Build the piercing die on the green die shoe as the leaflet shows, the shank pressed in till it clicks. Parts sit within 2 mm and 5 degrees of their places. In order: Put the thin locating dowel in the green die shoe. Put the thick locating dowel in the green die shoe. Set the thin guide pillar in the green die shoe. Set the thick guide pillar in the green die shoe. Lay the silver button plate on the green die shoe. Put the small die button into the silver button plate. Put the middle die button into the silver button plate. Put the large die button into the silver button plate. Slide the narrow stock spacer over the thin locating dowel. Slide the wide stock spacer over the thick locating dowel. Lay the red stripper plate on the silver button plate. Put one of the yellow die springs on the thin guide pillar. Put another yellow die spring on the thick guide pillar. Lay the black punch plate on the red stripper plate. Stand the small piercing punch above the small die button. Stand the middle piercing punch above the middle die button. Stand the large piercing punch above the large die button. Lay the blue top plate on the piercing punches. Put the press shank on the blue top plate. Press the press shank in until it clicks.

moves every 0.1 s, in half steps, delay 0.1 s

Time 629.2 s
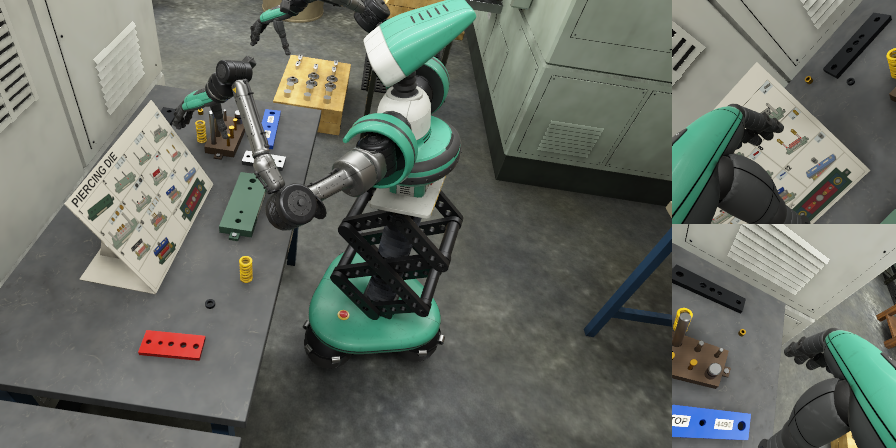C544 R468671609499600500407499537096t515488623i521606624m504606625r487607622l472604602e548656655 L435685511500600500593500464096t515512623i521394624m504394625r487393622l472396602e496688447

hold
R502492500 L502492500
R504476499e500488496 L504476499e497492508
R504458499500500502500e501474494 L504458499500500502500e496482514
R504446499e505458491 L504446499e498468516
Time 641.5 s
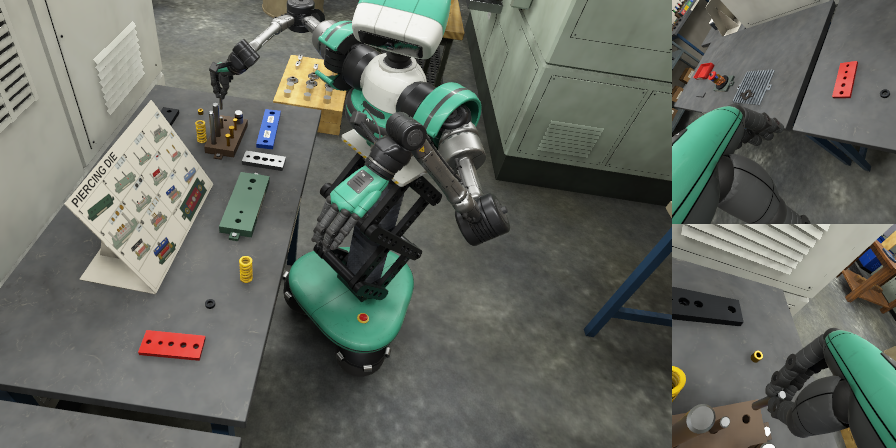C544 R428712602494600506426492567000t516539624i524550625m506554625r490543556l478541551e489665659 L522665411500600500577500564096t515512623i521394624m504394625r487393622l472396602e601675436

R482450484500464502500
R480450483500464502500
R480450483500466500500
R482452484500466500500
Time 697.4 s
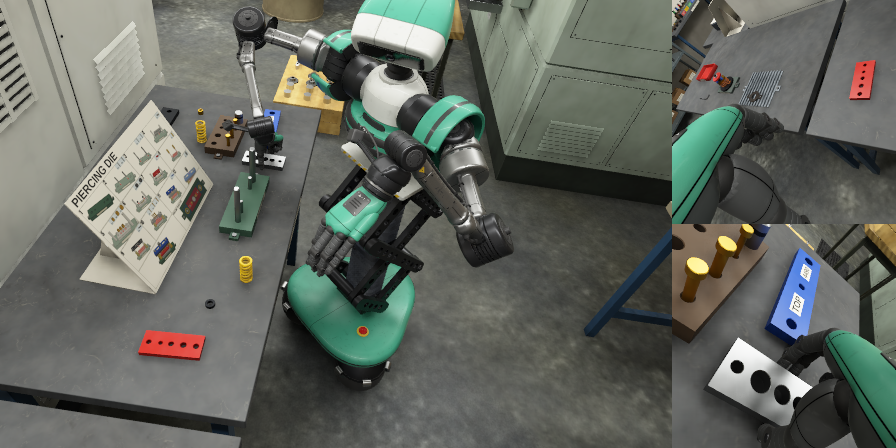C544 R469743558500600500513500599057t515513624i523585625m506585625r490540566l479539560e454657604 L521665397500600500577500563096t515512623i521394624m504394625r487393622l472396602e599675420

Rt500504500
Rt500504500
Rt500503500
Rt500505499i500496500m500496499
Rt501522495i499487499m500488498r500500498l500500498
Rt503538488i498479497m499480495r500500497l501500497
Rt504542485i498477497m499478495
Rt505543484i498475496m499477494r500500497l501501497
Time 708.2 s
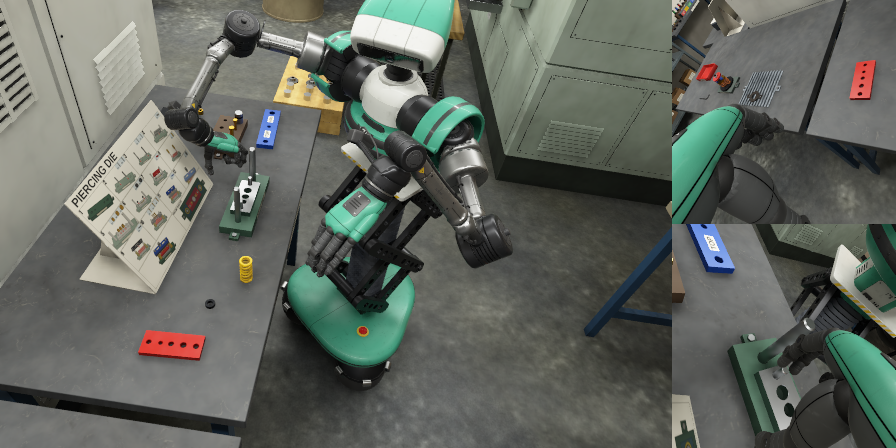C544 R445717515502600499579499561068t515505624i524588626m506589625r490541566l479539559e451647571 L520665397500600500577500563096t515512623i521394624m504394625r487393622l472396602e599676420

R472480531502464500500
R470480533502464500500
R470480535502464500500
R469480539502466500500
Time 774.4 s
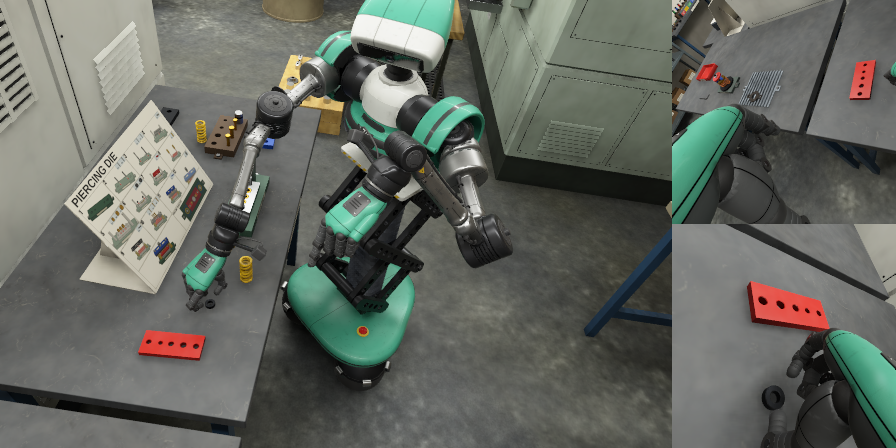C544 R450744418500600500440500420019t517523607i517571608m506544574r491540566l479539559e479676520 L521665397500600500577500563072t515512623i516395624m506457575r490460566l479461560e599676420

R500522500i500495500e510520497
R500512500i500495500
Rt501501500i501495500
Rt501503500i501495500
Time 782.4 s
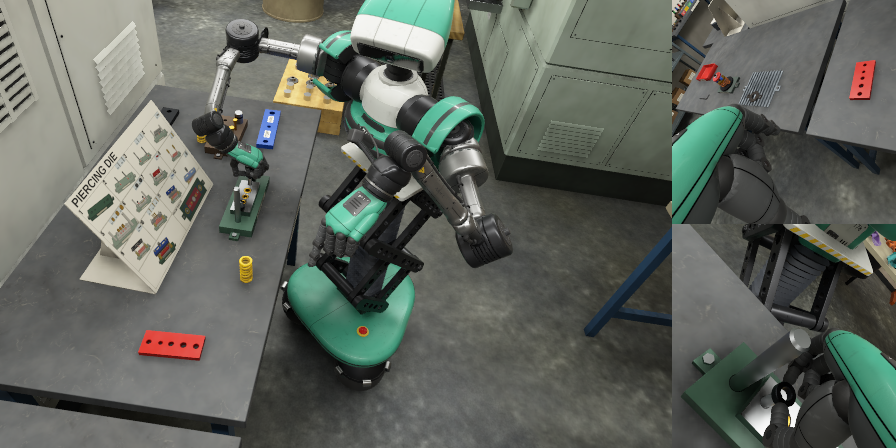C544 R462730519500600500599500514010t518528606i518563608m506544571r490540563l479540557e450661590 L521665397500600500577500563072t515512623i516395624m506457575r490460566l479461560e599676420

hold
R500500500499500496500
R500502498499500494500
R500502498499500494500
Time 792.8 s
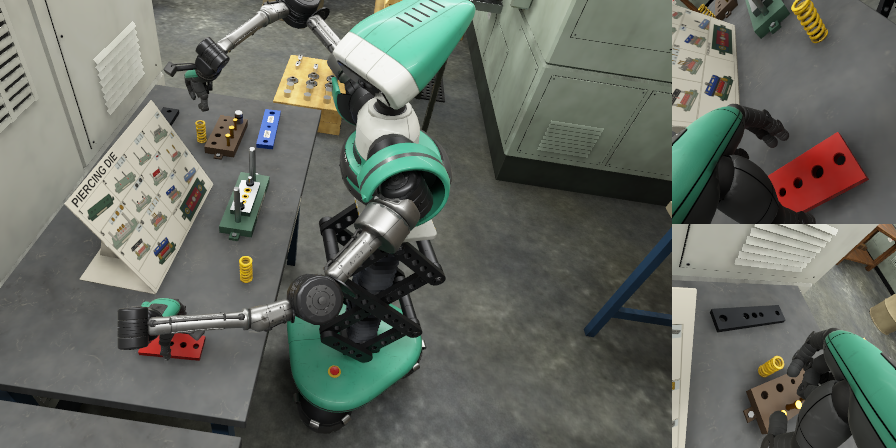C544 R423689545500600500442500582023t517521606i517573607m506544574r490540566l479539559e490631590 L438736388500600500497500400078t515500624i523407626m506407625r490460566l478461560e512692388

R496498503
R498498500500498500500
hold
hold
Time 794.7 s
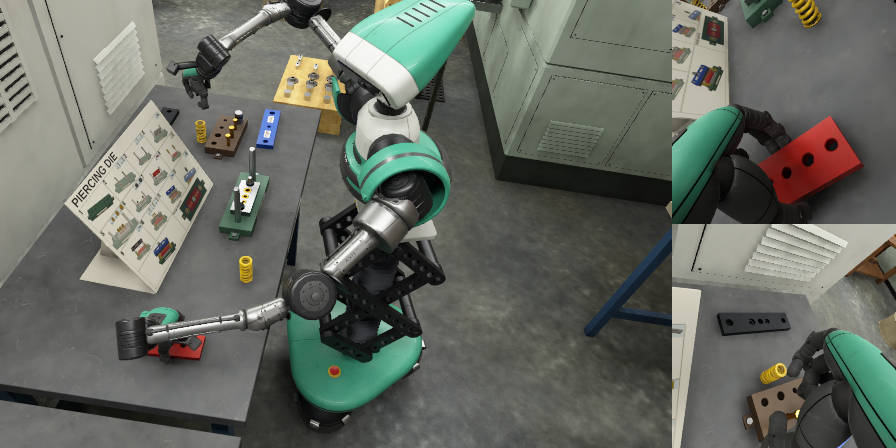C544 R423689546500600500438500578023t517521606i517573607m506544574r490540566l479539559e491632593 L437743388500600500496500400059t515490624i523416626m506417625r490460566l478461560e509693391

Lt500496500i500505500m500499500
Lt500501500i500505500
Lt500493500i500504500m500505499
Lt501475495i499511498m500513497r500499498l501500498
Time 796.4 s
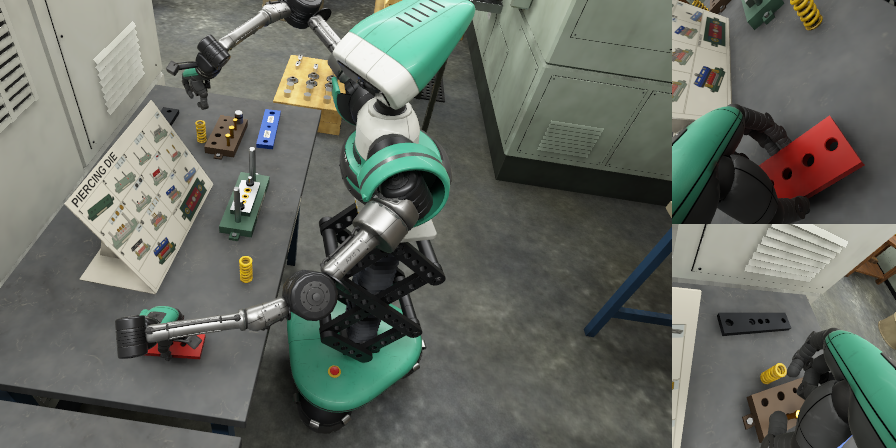C544 R422689546500600500438500578023t517521606i517573607m506544574r490540566l479539559e491632593 L437741387500600500496500400050t516485624i523420625m506420625r490459557l478459552e509692391

L507422527500490500500r500498499
L512428548500482500500
L514442564500476498500e541516477
L517456575500474498500
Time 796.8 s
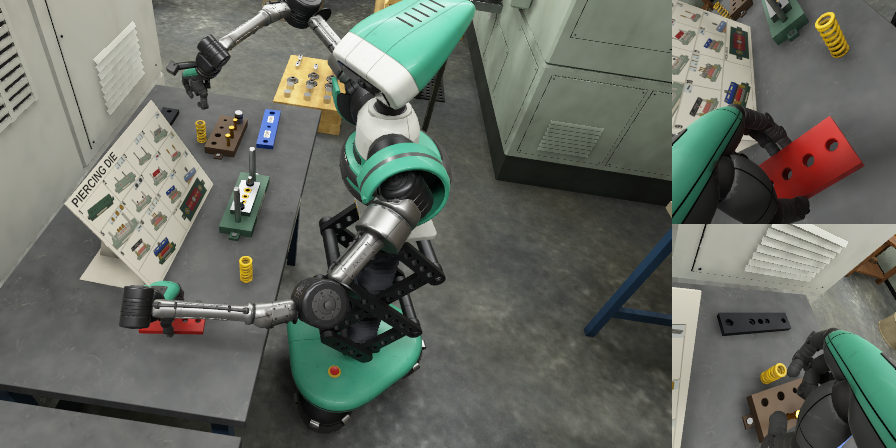C544 R423689546500600500438500578023t517521606i517573607m506544574r490540566l479539559e491632593 L439726395500600500506500400050t516485624i523420625m506420625r490457556l478458551e514693387

L516464581502472500500
L518470585502470500500
L518472585502470500500
L518474585502470500500
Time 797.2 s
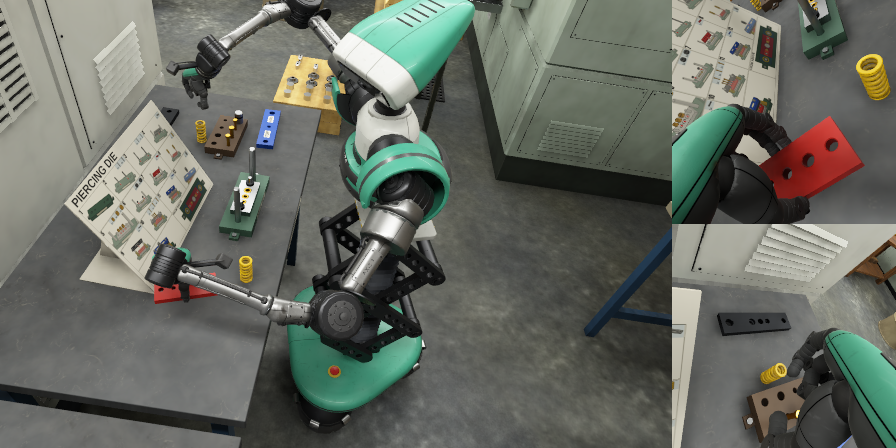C544 R423689546500600500438500578023t517521606i517573607m506544574r490540566l479539559e491632593 L442719412500600499527499404050t516485624i523420625m506420625r490457556l478458551e522697383

L518474585502470498500
L518474585500470498500
L518474583500470500500
L518474583502470500500
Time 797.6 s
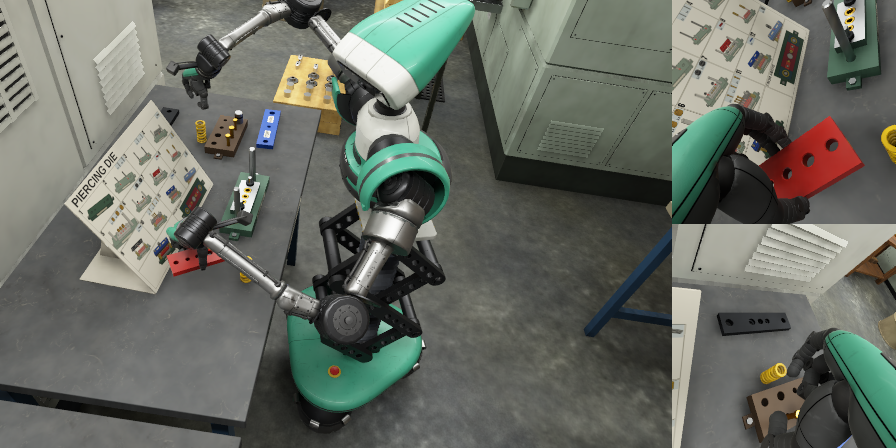C544 R423689546500600500438500578023t517521606i517573607m506544574r490540566l479539559e491632593 L446714430500600499548499412050t516485624i523420625m506420625r490457556l478458551e526700383

L518474585502470500500
L518474585500470500500
L518474585500470500500
L518474585502470500500
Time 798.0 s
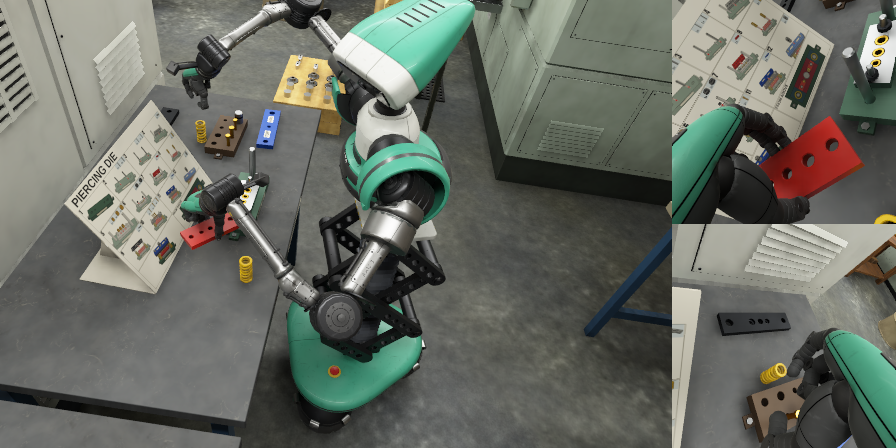C544 R423689546500600500438500578023t517521606i517573607m506544574r490540566l479539559e491632593 L450708448500600499566500425050t516485624i523420625m506420625r490457556l478458551e523701385

L518474585502470500500t502455484m500523493
L518474583500470498500
L518474583500470500500
L518474585500470500500
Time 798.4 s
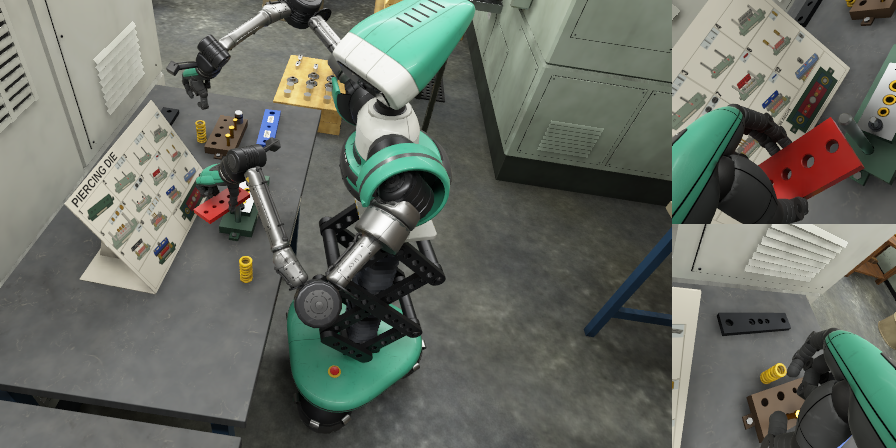C544 R423689546500600500438500578023t517521606i517573607m506544574r490540566l479539559e491632593 L454703467500600500581500442050t514485624i523421625m506420625r490457556l478458551e514702393

L518474585502470500500
L518474585502470500500e438476565
L518476585500470500500e437448555
L518482585500470500500e438426549
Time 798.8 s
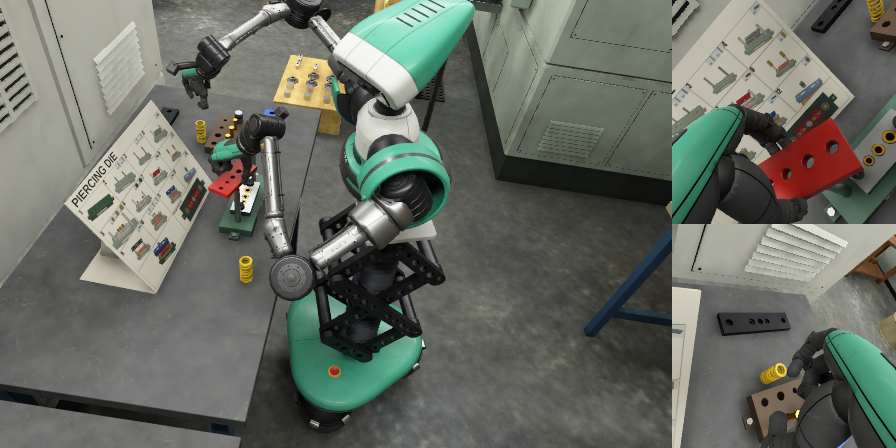C544 R423689546500600500438500578023t517521606i517573607m506544574r490540566l479539559e491632593 L458698485500600500592500462050t514485624i523421626m506420625r490457556l478458551e501700406

L520492583500470500500e443422551
L519516577500472498500e457438553
L514538566500476498500t505455484e470452547
L509560543502484500500e486468518
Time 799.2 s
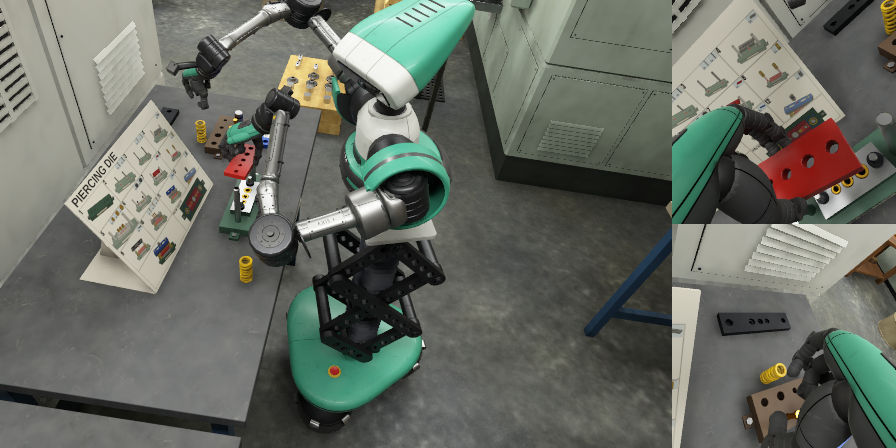C544 R423689546500600500438500578023t517521606i517573607m506544574r490540566l479539559e491632593 L462700502500600499598500482050t513485624i523421626m506420625r490457556l478458551e489685417

L504578519502492500500e500498498
L502582502e509522489
L502580500e511532489
L502560500
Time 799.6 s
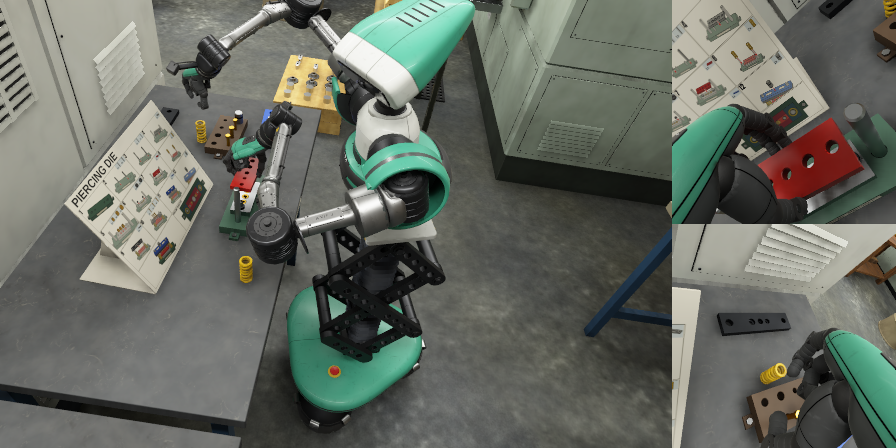C544 R423689546500600500438500578023t517521606i517573607m506544574r490540566l479539559e491632593 L463718506500600500599500487050t514485624i523421626m506420625r490457556l478458551e489685419

L500538500t506455484
L500518500
R502500500
hold
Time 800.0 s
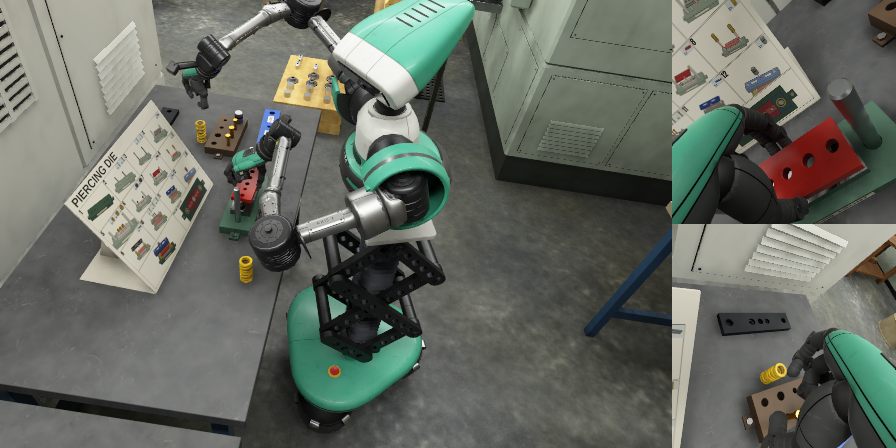C544 R423689546500600500438500578023t517521606i517573607m506544574r490540566l479539559e491632593 L463724506500600500599500487050t515485624i523420626m506420625r490457556l478458551e490687418

L502496500
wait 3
L502496502
hold
hold
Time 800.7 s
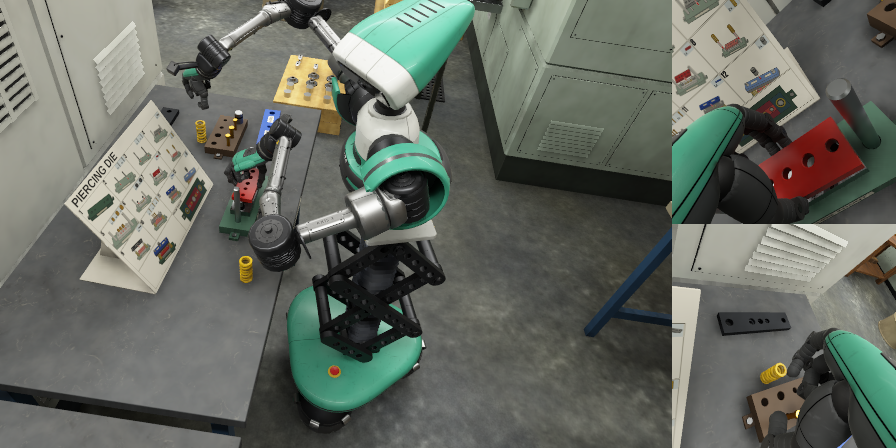C544 R423689546500600500438500578023t517521606i517573607m506544574r490540566l479539559e491632593 L463724507500600500599500487050t515485624i523420626m506420625r490457556l478458551e490687418

hold
L498500498500498500500
L494500497498496502500
L492500497498496502500
L492500499498496502500
hold
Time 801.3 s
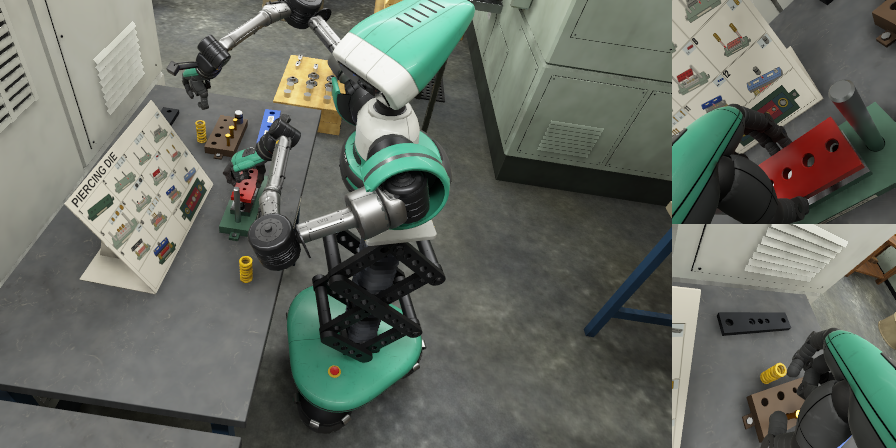C544 R423689546500600500438500578023t517521606i517573607m506544574r490540566l479539559e491632593 L462724506500600499599500489050t515485624i523420626m506420625r490457556l478458551e490687419

hold
hold
L500500498502500500500
L500502498
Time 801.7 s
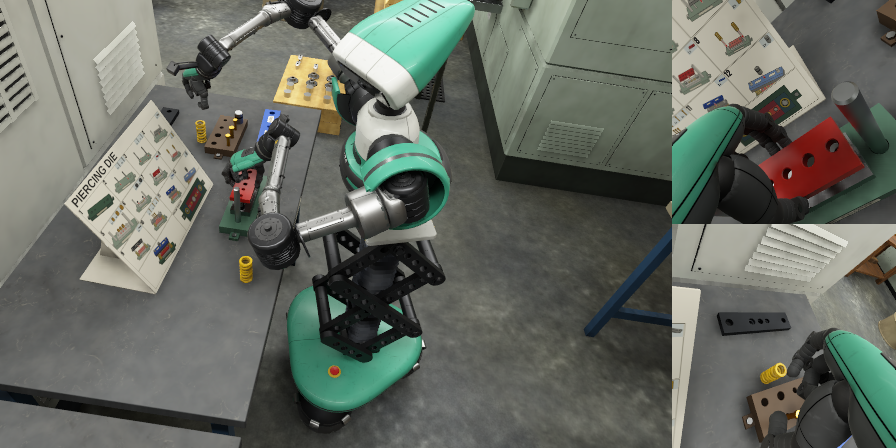C544 R423689546500600500438500578023t517521606i517573607m506544574r490540566l479539559e491632593 L461724506499600499600501490050t515485624i523420626m506420625r490457556l478458551e490687419

L500504500
L500508500
L500508500
L502508500
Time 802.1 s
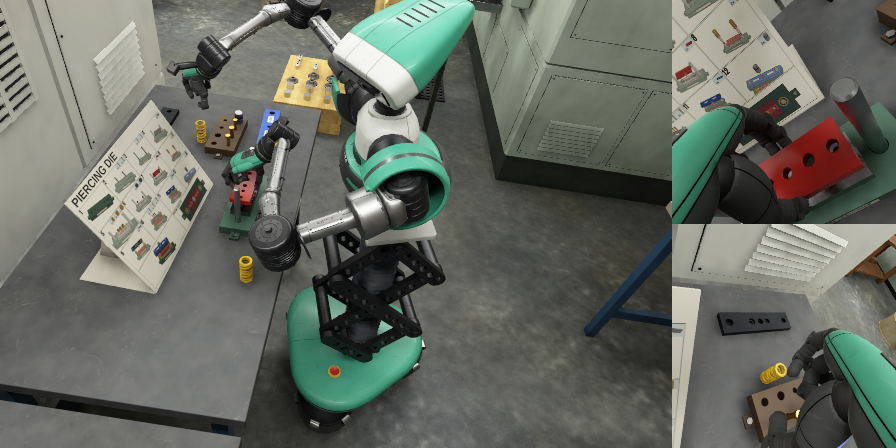C544 R423689546500600500438500578023t517521606i517573607m506544574r490540566l479539559e491632593 L461726506499600499600501490050t515485624i523420626m506420625r490457556l478458551e490688419

L502508500
L500510500
hold
hold
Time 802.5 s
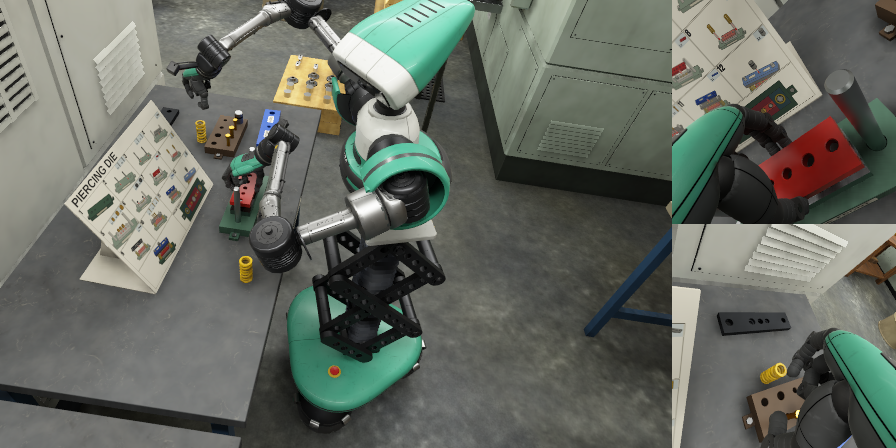C544 R423689546500600500438500578023t517521606i517573607m506544574r490540566l479539559e491632593 L461728506499600499600501490050t515485624i523420626m506420625r490457556l478458551e490689419

hold
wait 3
L498498498
hold
hold
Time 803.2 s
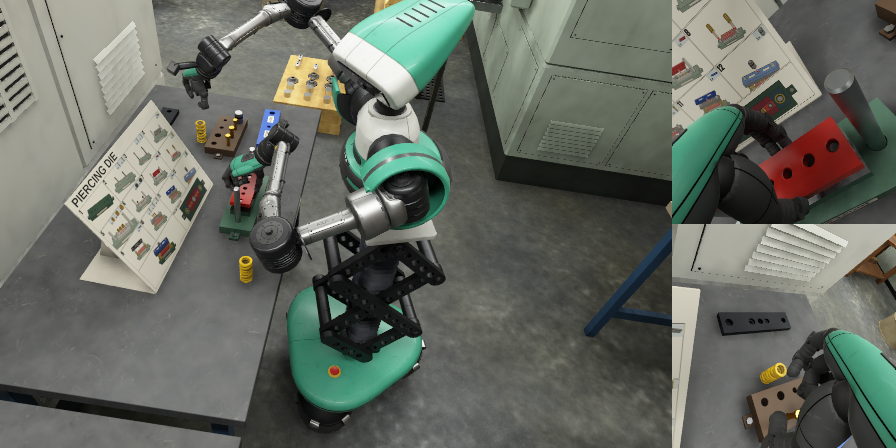C544 R423689546500600500438500578023t517521606i517573607m506544574r490540566l479539559e491632593 L461728506499600499600501490050t515485624i523421626m506420625r490457556l478458551e490689418

hold
L500500500
L500500500498500502500
L500504500
L500506500
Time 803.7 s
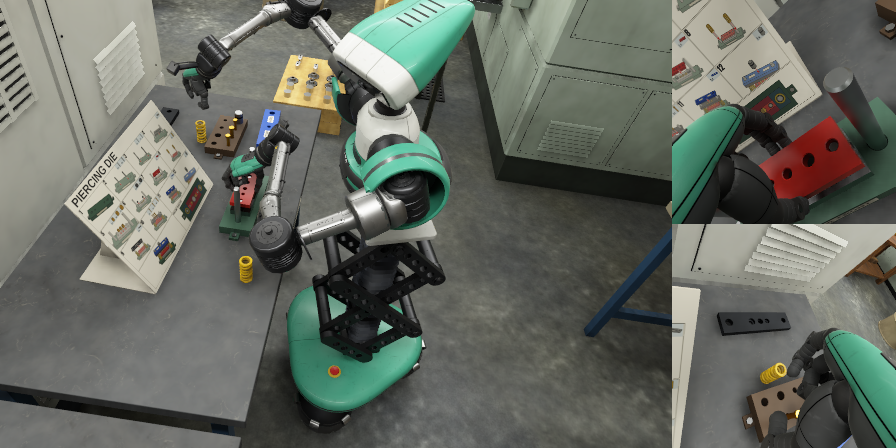C544 R423689546500600500438500578023t517521606i517573607m506544574r490540566l479539559e491632593 L461728506498600499600501490050t515485624i523421626m506420625r490457556l478458551e490689419

L500510500
L500510500
L500508498
L500506498
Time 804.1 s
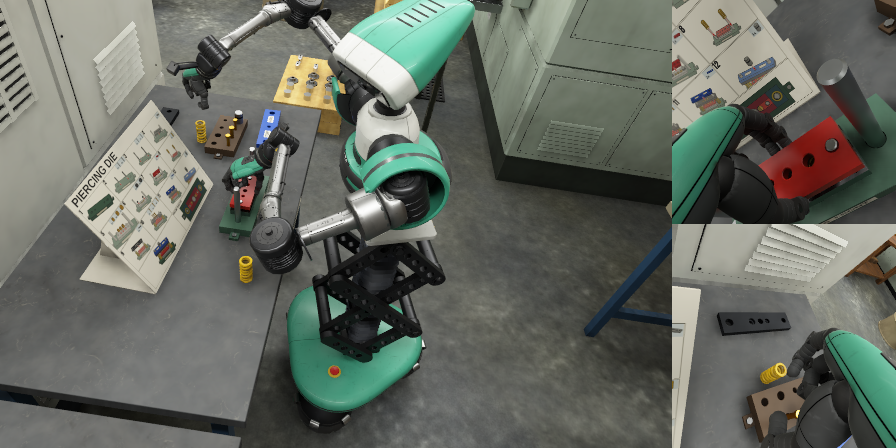C544 R423689546500600500438500578023t517521606i517573607m506544574r490540566l479539559e491632593 L461731506499600499600501490050t515485624i523421626m506420625r490457556l478458551e491690419

L500504500
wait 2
Lt504465490i499519496m499518495
Lt501488498i500506499m500506499
L500502500t500501500i500499500m500499500
Lt500501500i500498500
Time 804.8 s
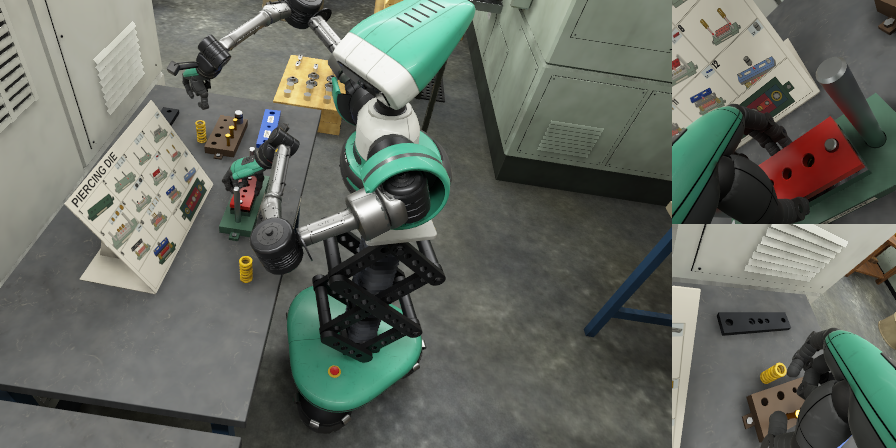C544 R423689546500600500438500578023t517521606i517573607m506544574r490540566l479539559e491632593 L461731506498600499600502490051t515486624i524420625m506420625r490457556l478458551e491690419

L500500500t500501500i500498500m500498500
L502498500t500501500i500498500m500498500
L502496500t500505500i500495500m500494500r500501501l500501501
L500492500t500511499i500490500m500490500r500501502l500500503
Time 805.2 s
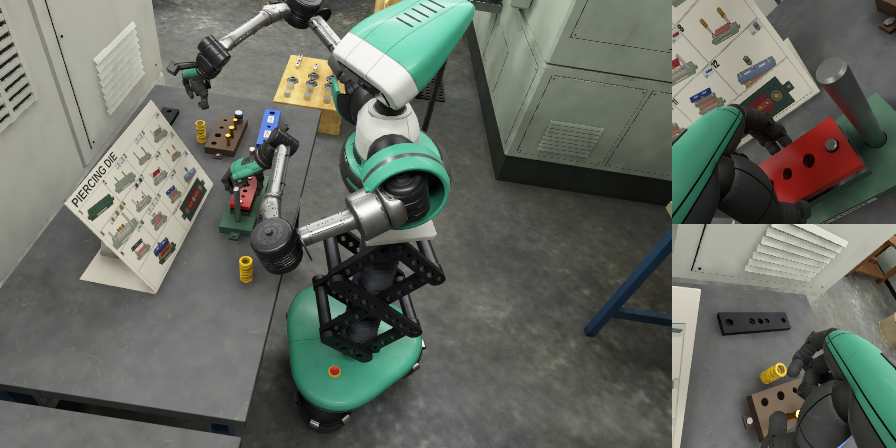C544 R423689546500600500438500578023t517521606i517573607m506544574r490540566l479539559e491632593 L461731506499600498600501490056t515488624i524418625m506418625r490457556l478458551e491690419

L500478500t500508500i500492500m500492500r500502506l500501503
L500458498t500503500i500497500m500497500r500501504l501502506e494478497
L503430488500504500500i500502500m500502500r500503504e494464487
L505410472500510500500t500498500r500501505l500500503e498460469
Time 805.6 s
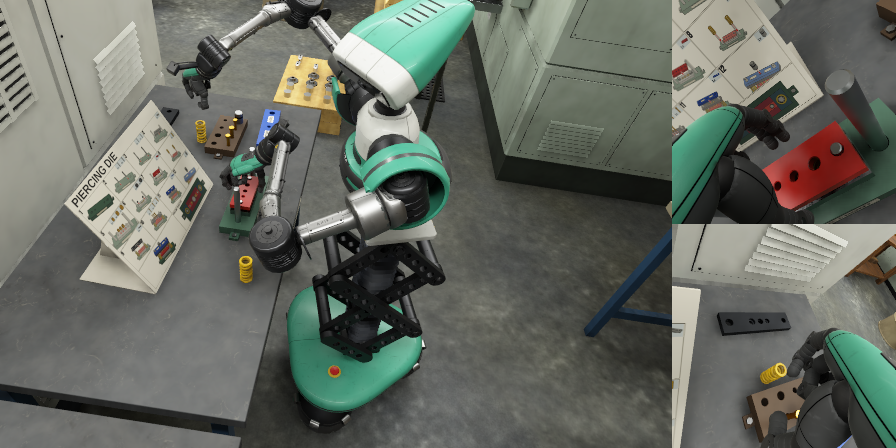C544 R423689546500600500438500578023t517521606i517573607m506544574r490540566l479539559e491632593 L461726506498600499600501490073t515497624i524409625m506409625r490459560l478460555e490688419

L509414445500518498500l500500502e514466439
L512430421500526498500l500500502e533472409
L514448405500532500500r500500502
L517464395500536500500r500500501
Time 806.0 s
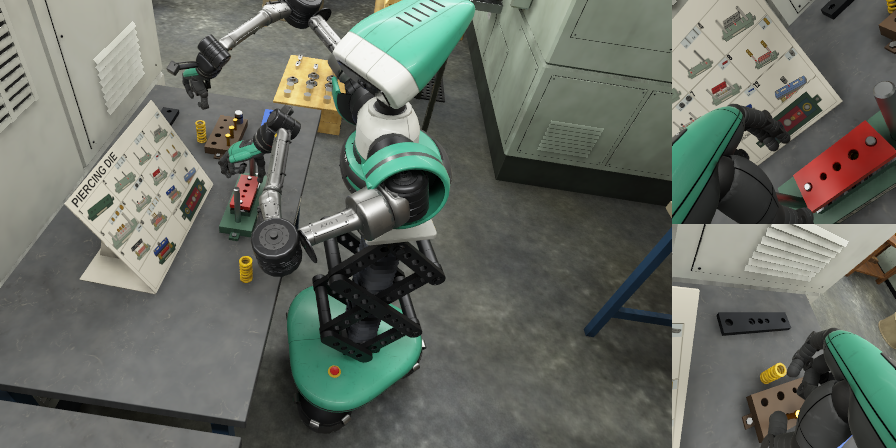C544 R423689546500600500438500578023t517521606i517573607m506544574r490540566l479539559e491632593 L462709495499600499598501478069t515495624i524412625m506412625r490460565l478461559e493681407

L517478391500536498500
L517492391500536498500
L517508393500536498500
L517520393500536498500
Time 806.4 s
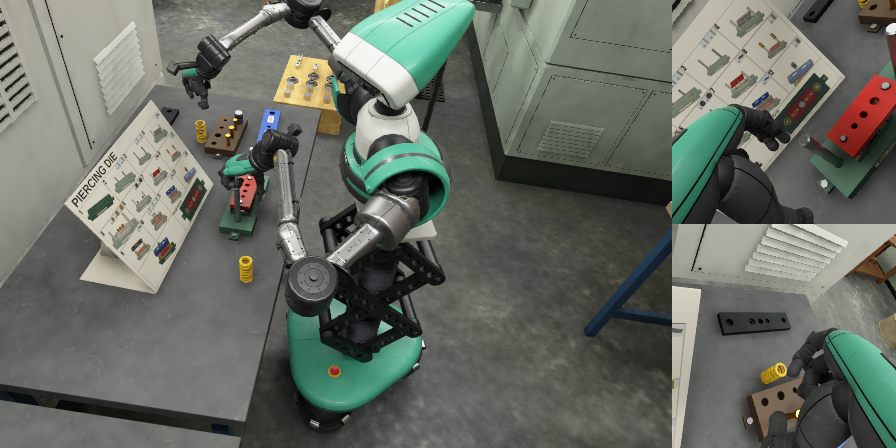C544 R423689546500600500438500578023t517521606i517573607m506544574r490540566l479539559e491632593 L466704469499600500587501450069t515495624i524412625m506412625r490460566l478461560e520678378

L517530395500536498500
L516538399500534498500
L513548409500530500500
L511554425500526500500
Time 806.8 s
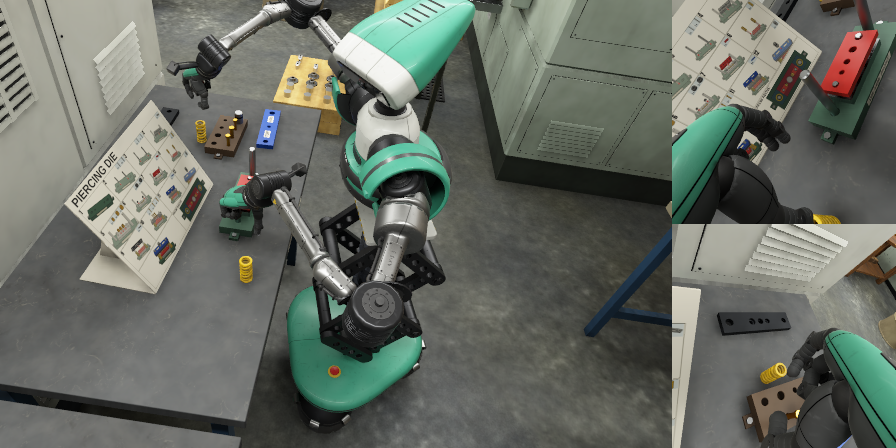C544 R423689546500600500438500578023t517521606i517573607m506544574r490540566l479539559e491632593 L469710450500600500573500431069t515495624i524412625m506412625r490460566l478461560e540675369

L506550454498516500500
L502538484
L500520498
L500506500
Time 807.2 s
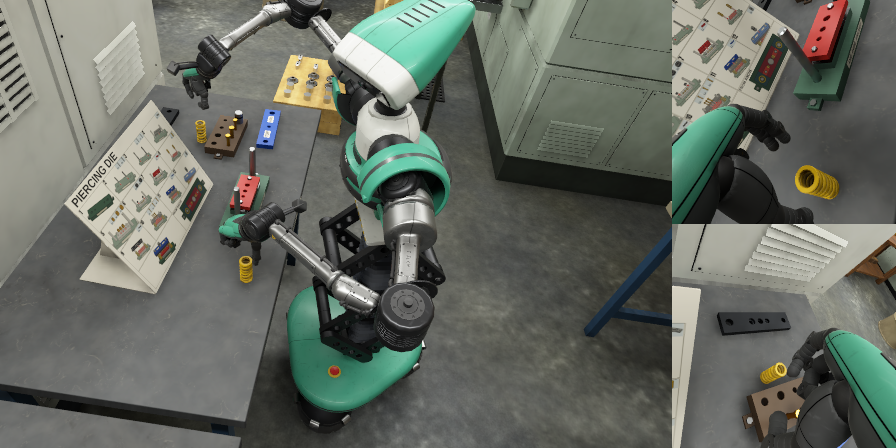C544 R423689546500600500438500578023t517521606i517573607m506544574r490540566l479539559e491632593 L471720439500600500564500423069t515495624i524412625m506412625r490460566l478461560e550672367

L500500500500500500500
hold
L500502500t500496500i500502500m500503500
L502512500t500494500i500505500m500505500
L504522500m500505500
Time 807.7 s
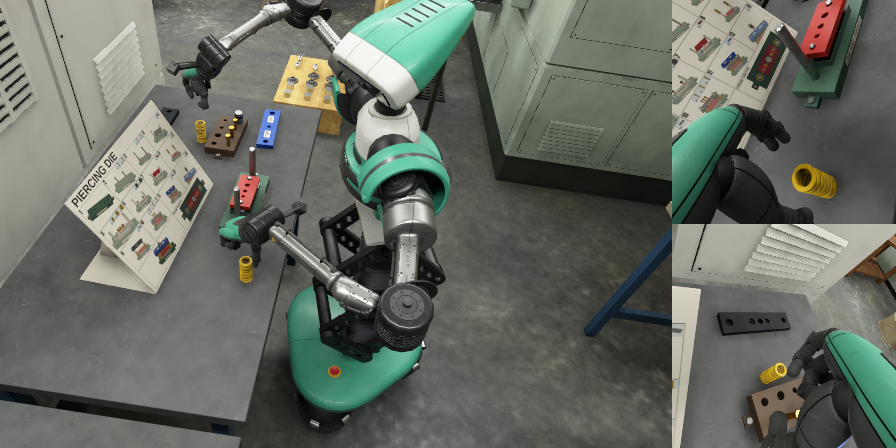C544 R423689546500600500438500578023t517521606i517573607m506544574r490540566l479539559e491632593 L471721439500600500564500423068t515495624i524412625m506412625r490460566l478461560e550673367

L504532500t500495500i500505500m500505500
L502534500t500495500i500505500m500505500
L500530500i500505500m500505500
L500522500t500496500i500505500m500505500
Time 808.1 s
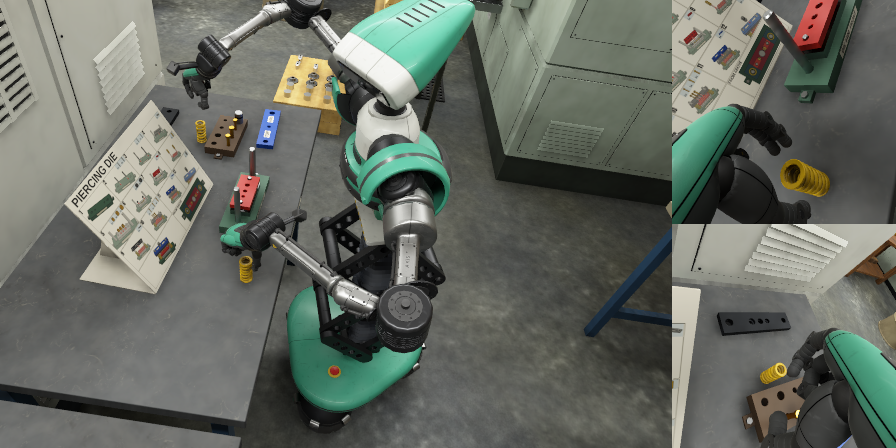C544 R423689546500600500438500578023t517521606i517573607m506544574r490540566l479539559e491632593 L471727439500600500564500423055t515488624i524418625m506419625r490460566l478461560e550674367

L500510500t500496500i500505500m500505500
L500502500t500496500i500505500m500505500
Lt500496500i500505500m500505500
Lt500496500i500505500m500505500
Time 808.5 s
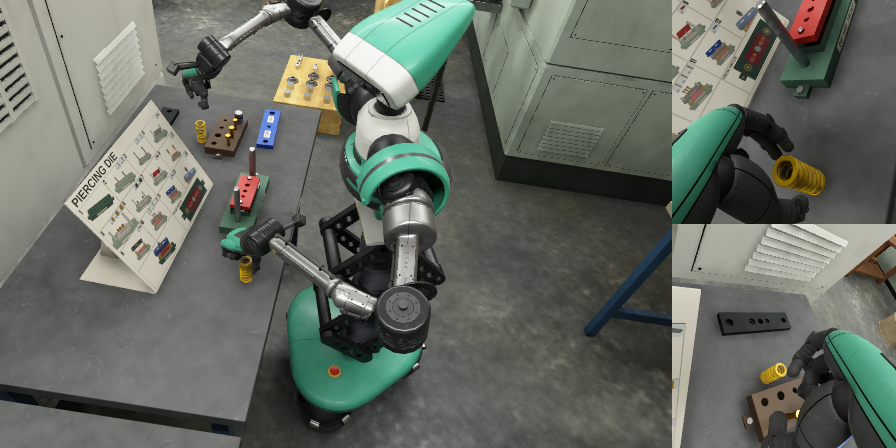C544 R423689546500600500438500578023t517521606i517573607m506544574r490540566l479539559e491632593 L471730439500600500564500423044t515483624i524424626m506425625r490460566l478461560e550674367

Lt500496500i500505500m500505500
Lt500496500i500505500m500505500
Lt500496500i500505500m500505500
Lt500496500i500506500m500505500
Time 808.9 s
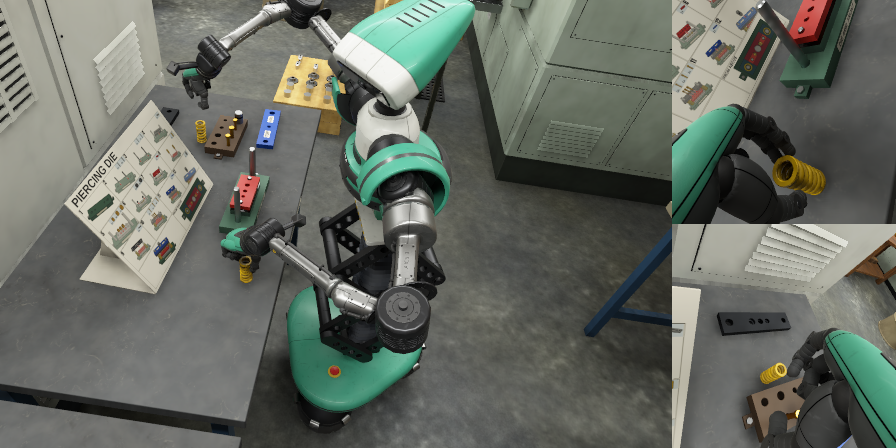C544 R423689546500600500438500578023t517521606i517573607m506544574r490540566l479539559e491632593 L471730439500600500564500423034t515479624i524430626m506430625r490460566l478461560e550674367

Lt500496500i500506500m500505500
Lt500501500i500503500m500501500
Lt500492498i499504498m500504498r500500499l501500499
Lt501483496i499507498m500507497r500500497l501500497
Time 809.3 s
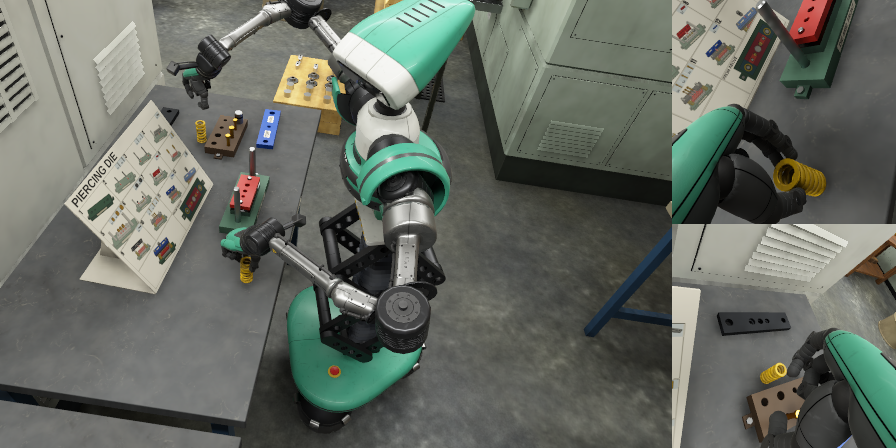C544 R423689546500600500438500578023t517521606i517573607m506544574r490540566l479539559e491632593 L471730439500600500564500423028t515477625i524435626m506434626r490460566l478461560e550674367

Lt502476493i498510497m500510496
Lr500500497
L500496500t502477493i498512496m499512495r500500497l500500498
L500474500t501478494l501500498
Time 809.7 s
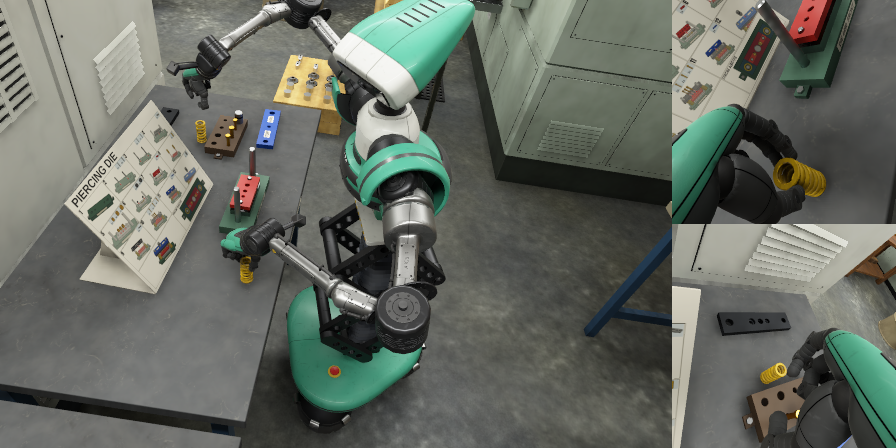C544 R423689546500600500438500578023t517521606i517573607m506544574r490540566l479539559e491632593 L471730439500600500564500423024t516474624i524435626m506435625r490460563l479461557e550674367

L500448502r500500497l501499498
L496424518500494500500r500500497l500499498e484484500
L491410537500488498500e461492503
L485412561500480500500t501478493r500499497l500500498e434510512
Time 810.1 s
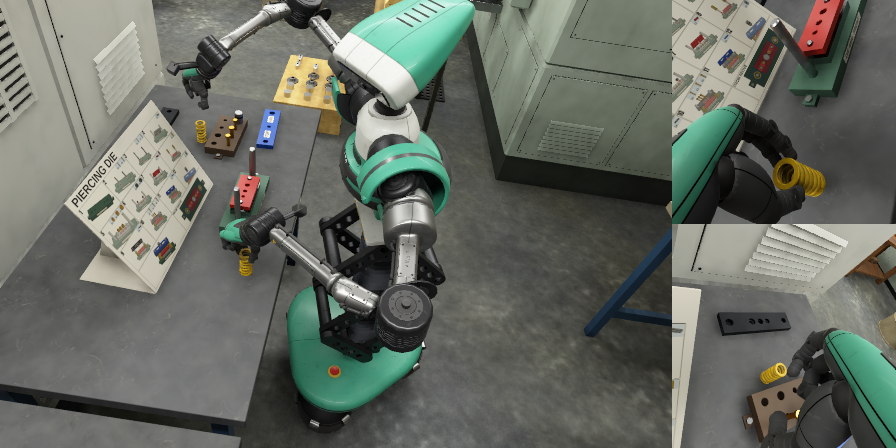C544 R423689546500600500438500578023t517521606i517573607m506544574r490540566l479539559e491632593 L471720440500600500565500424024t516474624i523436625m505435625r490460560l479460554e549672367

L478424578500474500500e409518521
L475436588500472500500l500499498
L475442592500470500500
L474446594500468500500r499499499
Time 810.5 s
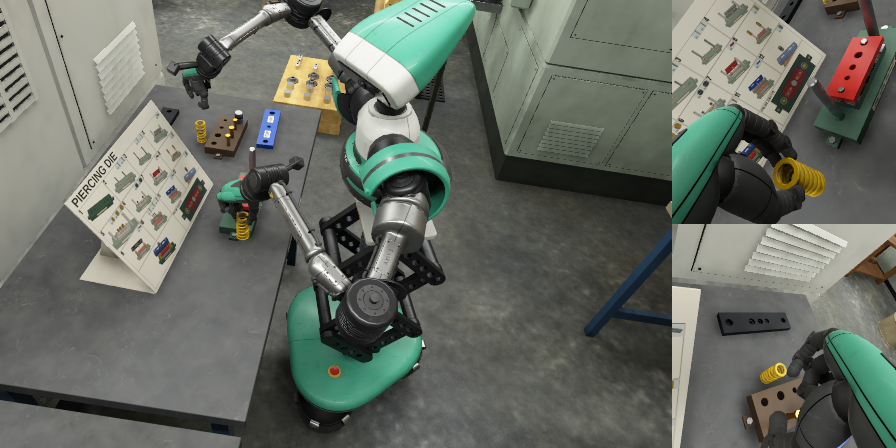C544 R423689546500600500438500578023t517521606i517573607m506544574r490540566l479539559e491632593 L467704456500600500577500436024t516474624i523436625m505435625r491459557l479460552e531675372

L476448596500468500500
L477450592500468500500
L480460584500472500500r500498499
L487486559500482502500
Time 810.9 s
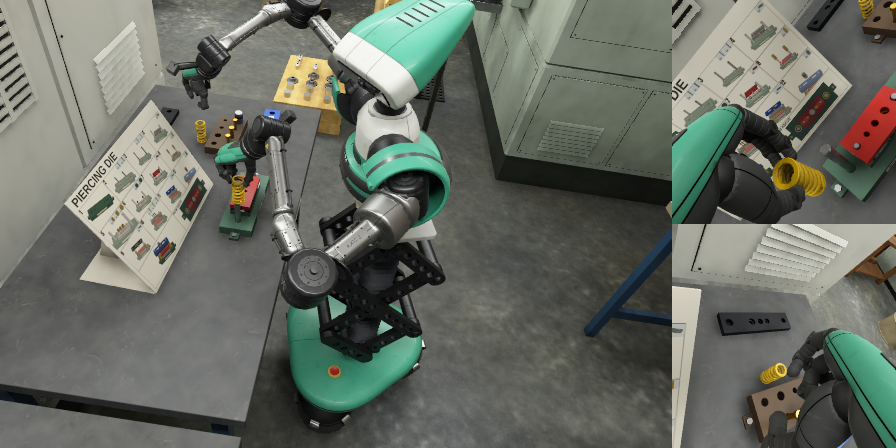C544 R423689546500600500438500578023t517521606i517573607m506544574r490540566l479539559e491632593 L461693476501600500590499456024t516474624i523436625m505435625r490459556l478459551e505673388

L494510530500490502500e479494524
L499512508502496500500
hold
hold
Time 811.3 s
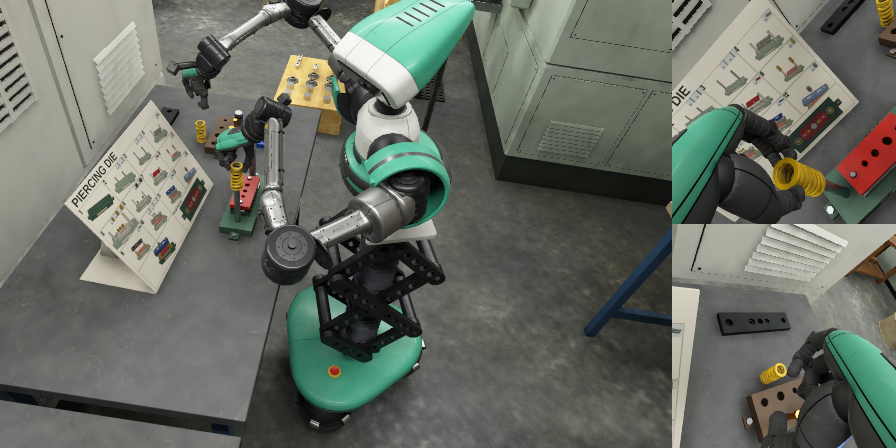C544 R423689546500600500438500578023t517521606i517573607m506544574r490540566l479539559e491632593 L459692484500600500594500465024t516474624i524436625m505435625r490457556l478459551e498671396

hold
hold
hold
L496502501500500498500
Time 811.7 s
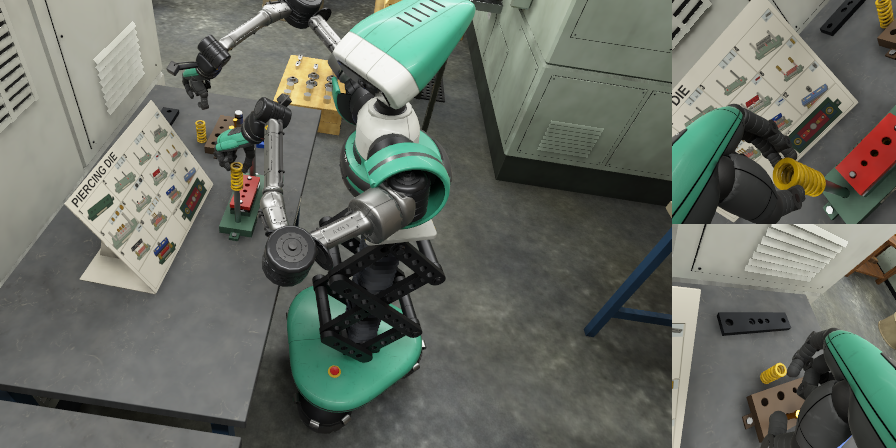C544 R423689546500600500438500578023t517521606i517573607m506544574r490540566l479539559e491632593 L459692484500600500594500465024t516474624i523436625m505435625r490457556l478459551e498671396

L492504503501500494500
hold
L498502502
L502504500
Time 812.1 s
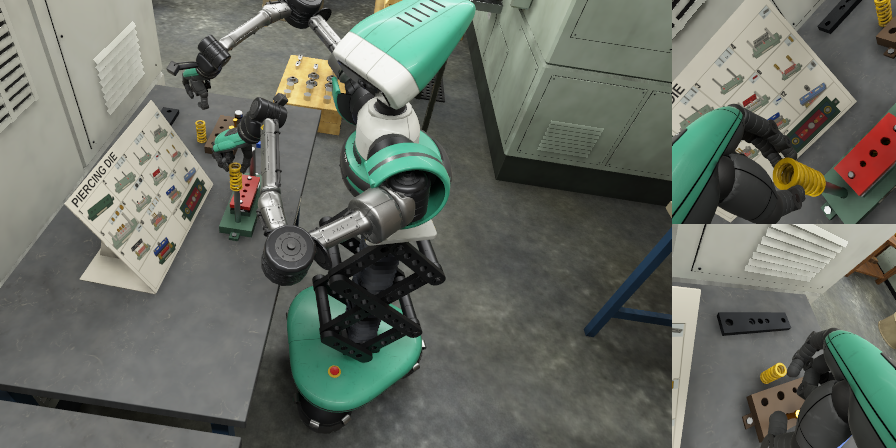C544 R423689546500600500438500578023t517521606i517573607m506544574r490540566l479539559e491632593 L458693485503600501594497465024t516474624i524436625m505435625r490457556l478459551e497672397

L502508500t500478493m501511496
L500510500
L500514500
L500516500
